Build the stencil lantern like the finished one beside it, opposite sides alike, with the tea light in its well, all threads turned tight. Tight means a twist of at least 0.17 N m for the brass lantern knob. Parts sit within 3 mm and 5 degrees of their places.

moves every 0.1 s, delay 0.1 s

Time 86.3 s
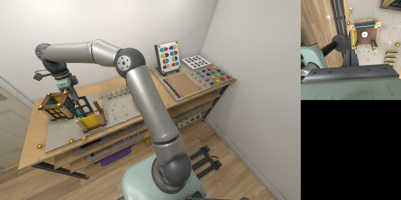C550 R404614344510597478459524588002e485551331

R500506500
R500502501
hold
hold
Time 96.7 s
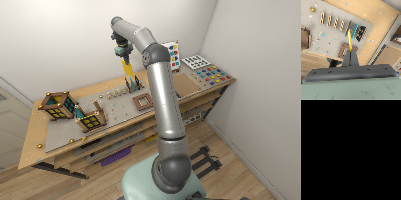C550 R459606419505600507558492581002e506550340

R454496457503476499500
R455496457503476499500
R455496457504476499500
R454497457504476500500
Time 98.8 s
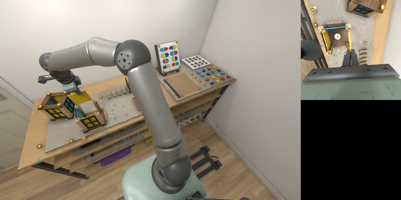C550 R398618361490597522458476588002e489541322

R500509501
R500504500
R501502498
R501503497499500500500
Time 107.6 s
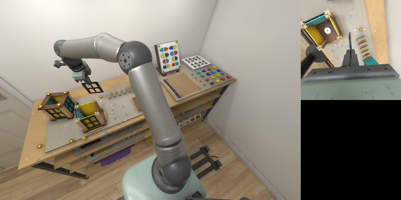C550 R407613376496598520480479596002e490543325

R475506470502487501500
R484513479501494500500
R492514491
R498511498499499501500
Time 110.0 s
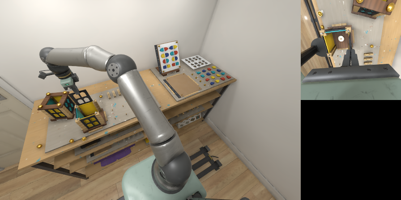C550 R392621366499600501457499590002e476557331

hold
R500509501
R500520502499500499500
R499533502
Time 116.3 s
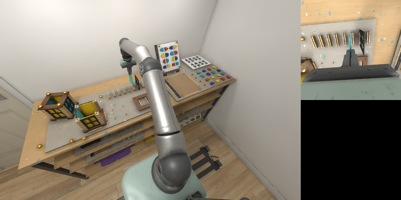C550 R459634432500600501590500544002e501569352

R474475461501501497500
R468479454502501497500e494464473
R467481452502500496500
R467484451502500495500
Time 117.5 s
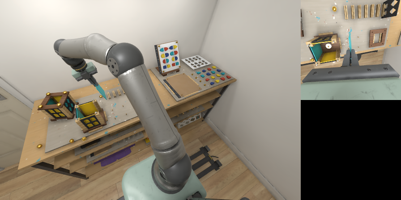C550 R418613372519598510588478542002e484542320

R473499462
R480507472500500499500
R488513482
R494514492
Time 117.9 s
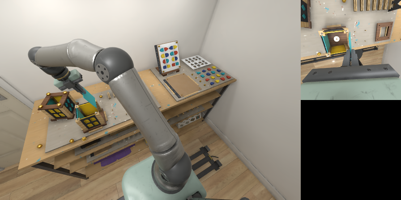C550 R408614357522597511587475542002e477543315

R498510497
R500505500
hold
hold
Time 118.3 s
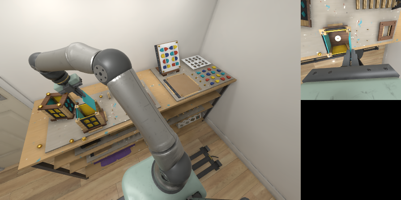C550 R407617356522597511587476542002e476544315

R501506501
R501511501
R500509500
R499504500
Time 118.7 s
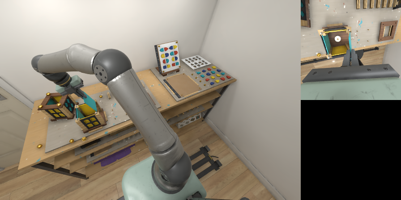C550 R407620356522597511587476542002e476544315

R498502499
R497502499
R497502499499500502500
R498502499498500504500
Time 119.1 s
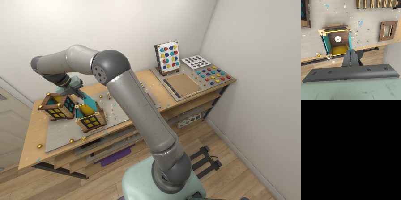C550 R406621355521597511588476542002e475545315

R504501502497500507500
R509500504495500510500
R512499506494500512500
R512499506494500512500
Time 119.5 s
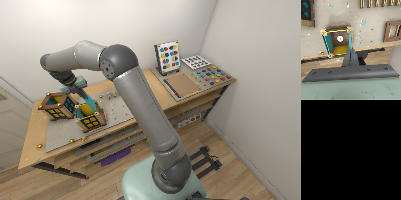C550 R409621357508600504590491543002e483540316

R508499503
R503500501499500502500
R500500500
hold
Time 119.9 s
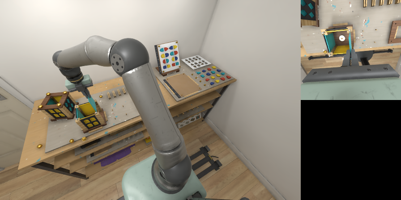C550 R411621358502600501590498543002e488538317

hold
hold
R501510501500500501500
R502521501499500502500
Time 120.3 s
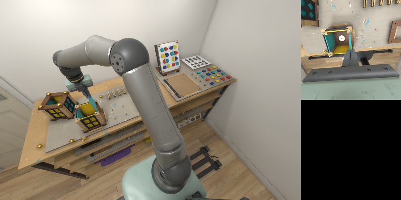C550 R412622358501600501590499543002e488538317

R501533501
R500541500
R500542500
R501536500e494512512
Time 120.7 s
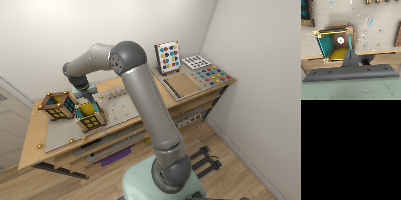C550 R412637358500600500590500543002e486541320

R500527500
R500518500
R500511500
R500507500
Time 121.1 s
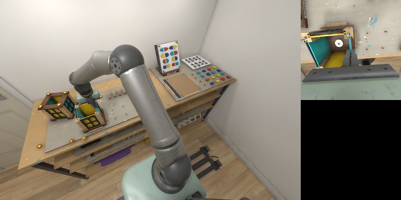C550 R412648358500600500590500543002e484546324

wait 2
R500500500
hold
R500500500500500500514
hold
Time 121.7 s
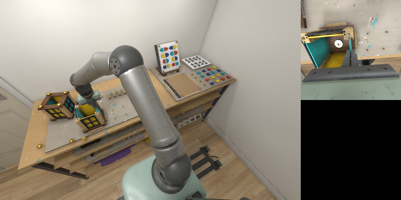C550 R412649358500600500590500543002e483546324

hold
hold
hold
hold
R500494500
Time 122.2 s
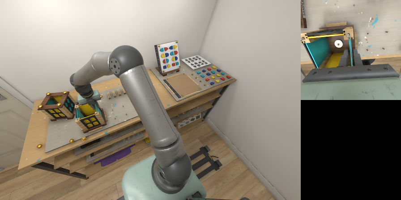C550 R412649358500600500590500543016e483546324

R501486501
R506476507
R512470516500500500506
R523472530
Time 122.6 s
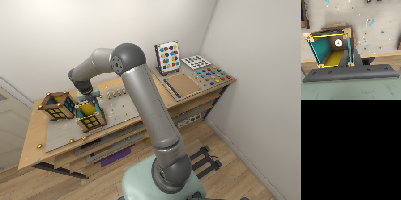C550 R414641361500600500590500543016e486544323

R531480542
R536489549
R537496550
R538500550
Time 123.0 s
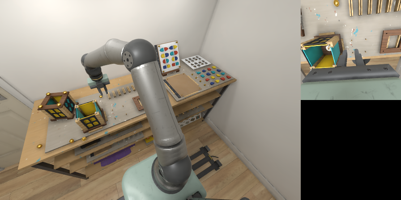C550 R429633382500600500590500543022e495543328

R537502550
R537503550e516516523
R537503550
R538503550
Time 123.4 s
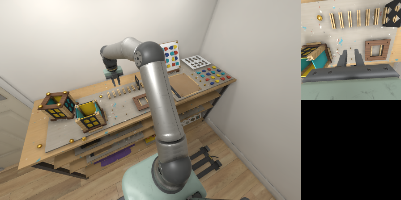C550 R444634401500600500590500543022e500547335

R537503549
R537505549500499500500
R536506549
R533509545
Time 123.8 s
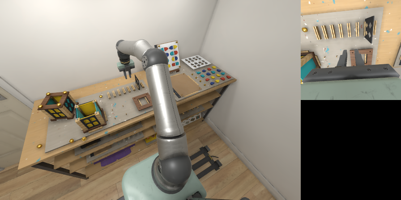C550 R460636423500600500590500544022e505558345

R528513537
R520517527
R512519517
R505516508
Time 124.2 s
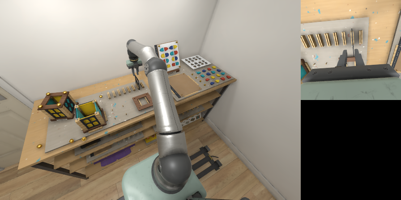C550 R472643438500600499590501544022e507574356

R502510502
R500505500
hold
hold
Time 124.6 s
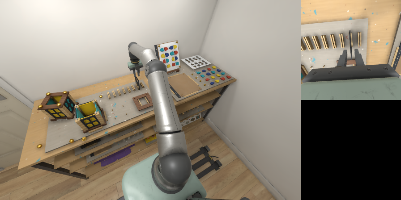C550 R472646439500600500590500544022e507575356

hold
R500509499
R500517499
R500516500
R500510500
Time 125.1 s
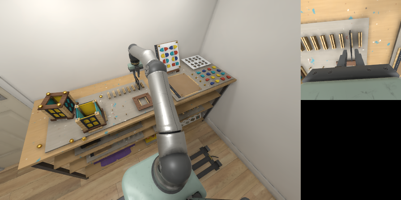C550 R472649439500600500590500544022e507576357

R500505500
hold
hold
R500500500500500500478
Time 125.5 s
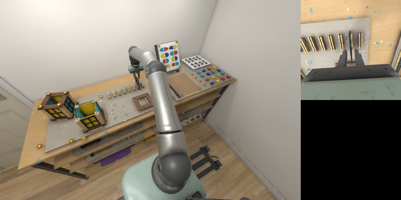C550 R472652439500600500590500544022e507577357

hold
hold
hold
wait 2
R500493500
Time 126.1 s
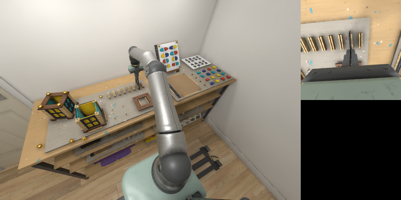C550 R472652439500600500590500544002e507577357

R500483500
R500469500
R499460498
R493460491500500499500
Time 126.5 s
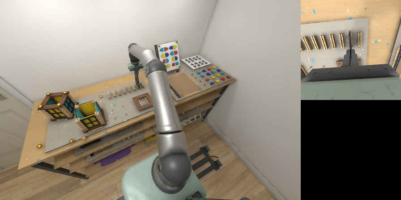C550 R472642439500600500590500544002e507573355

R486466482e498476487
R476472469501500498500e498466480
R468476458501501497500
R463479451501500496500
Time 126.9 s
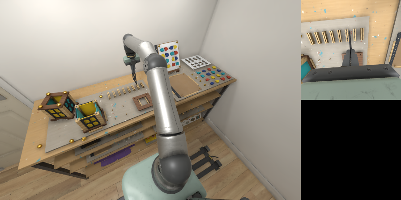C550 R464628428502600501590497544002e504559346

R462483450502500496500
R463485450502500496500
R462486450502500495500
R462487450502501495500
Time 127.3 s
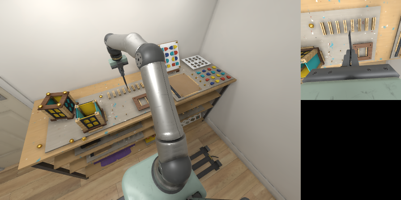C550 R450622409508600504590491544002e500549336

R462486450502501495500
R462486450502500495500e483490479
R462487450501500495500
R462487451501500496500
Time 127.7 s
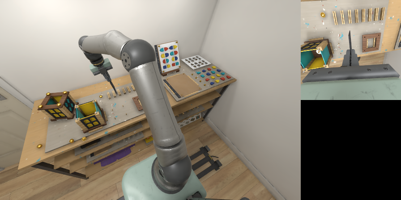C550 R433616387516598508589483542002e492542325

R462489450502500497500
R464493453501500497500
R468498458500500498500
R475507469500500499500
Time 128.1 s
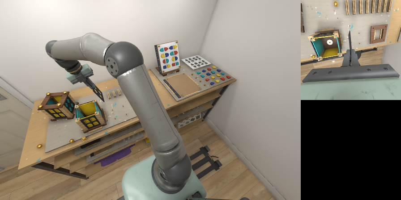C550 R417611365521597510588477542002e483541317

R484513479
R492514490500500500500
R498511497
R500506500
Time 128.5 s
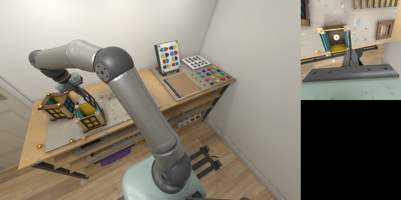C550 R409615355522597510588475542002e478542314

hold
hold
hold
R500506501
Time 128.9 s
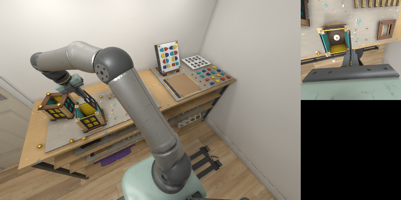C550 R409617355522597510588476542002e477542314

R501511501
R501509501
R500504500
R498502499
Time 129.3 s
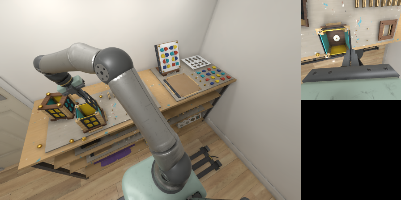C550 R409620355522597510588476542002e477543315

R496503499
R497503499499500502500
R499502499498500505500
R504502502496500508500
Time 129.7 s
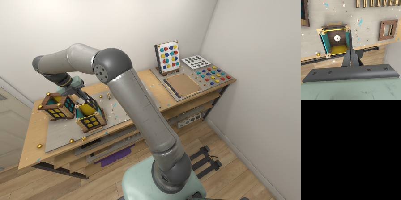C550 R408620355520598510588478542002e477543315

R509502504495500510500
R512502506494500512500
R513503506494500512500
R508504504496500508500
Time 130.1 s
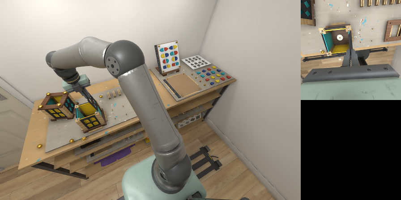C550 R412619357506600503590493543002e485539316

hold
hold
R500500500
R499495500500500499500
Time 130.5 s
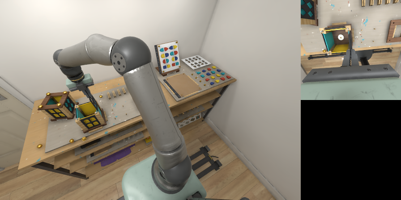C550 R413619358502600501590498543002e489537316

R495494498503500493500
R492497496506500487500e476512500
R489500495508501484500e469516500
R491500496508501484500
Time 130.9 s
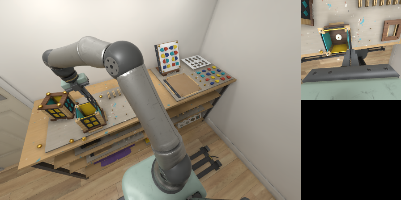C550 R410618356518598508589480542002e481541315

R494500497505500490500
R498500499
hold
hold
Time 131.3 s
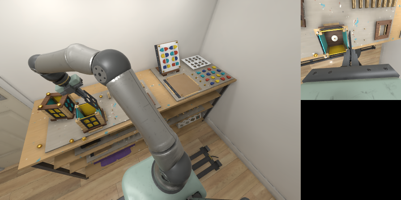C550 R409618355527595512586470541002e475544314

R499505499498499503500
R499508499497499505500
R500507500498500504500
hold
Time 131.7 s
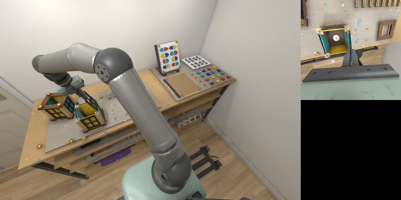C550 R409620355522597510587475542002e477543315

R498502499
R497503499
R497503499499500502500
R499503500497500505500
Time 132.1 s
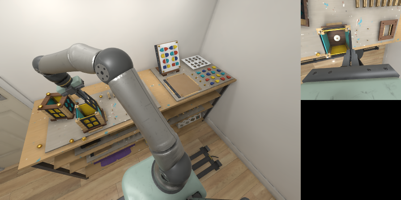C550 R408620355522597510588476542002e477543315

R504502502496500508500
R509502504495500510500
R512502506494499512500
R513503507493499511500
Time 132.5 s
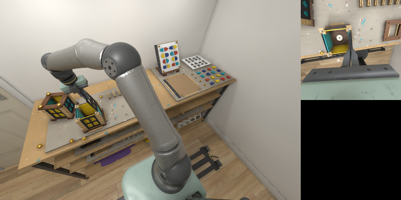C550 R410620356510599506590489543002e482540316

R508504505495500507500
hold
hold
R500499501
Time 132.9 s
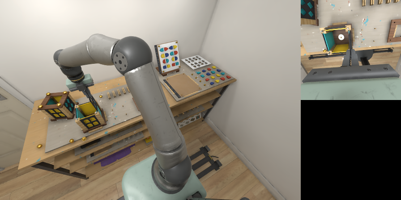C550 R413619357501600501590498543002e490537317

R500495501
R496494498502500495500
R491497495505500490500
R488500494506500487500
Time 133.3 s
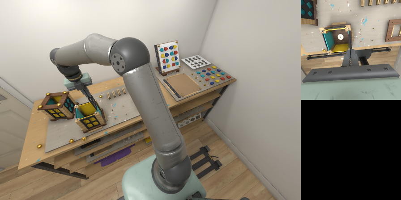C550 R412618357506600502590493543002e488538316

R490500496506500488500
R494500497504500493500
R498500499
hold
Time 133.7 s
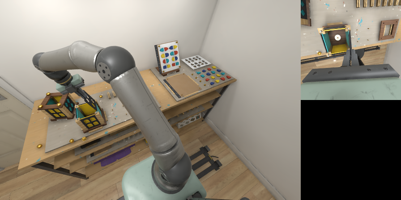C550 R409618355520598509588478542002e479542315

hold
R500503500
R500505500500499499500
R500505501
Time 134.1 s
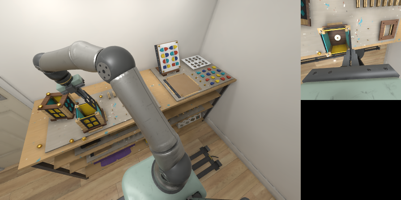C550 R409618355520598509588478542002e478542315

R499504500500500499500
R500503500
R500503500
R499502500
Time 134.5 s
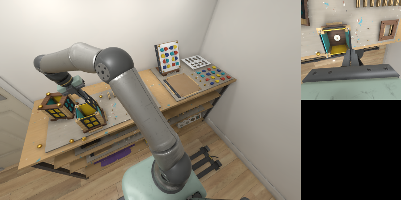C550 R409620355521597509587477543002e477543315

R499502499499500501500
hold
hold
R499502500500500501500
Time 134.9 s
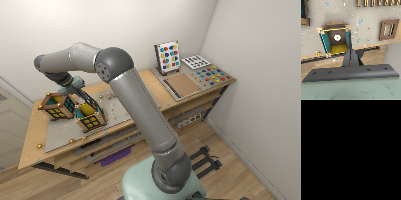C550 R408620355521597509588478543002e477543316

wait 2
R499501499
R498501498
hold
R499502500
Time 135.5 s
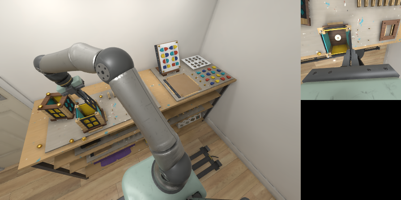C550 R408620355520597509588478543002e477543315

hold
R500502500
hold
hold
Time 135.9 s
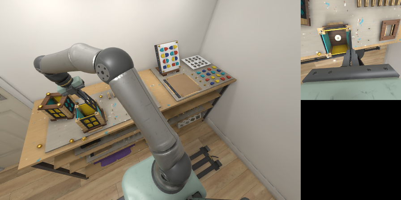C550 R408621355520598509588478543002e477543315

hold
R504500503497500505500
R509499505494500511500
R513500506493500513500
R512502506494500512500
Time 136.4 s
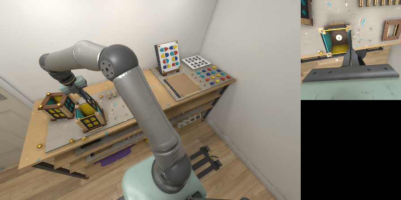C550 R410620356510599504589489543002e485539316

R507502504496500507500
hold
hold
hold
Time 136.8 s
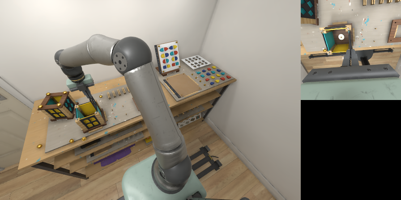C550 R413620358501600499590499544002e489538317

R501502501499500501500
R502502501
R501504501
R500506501499499500500
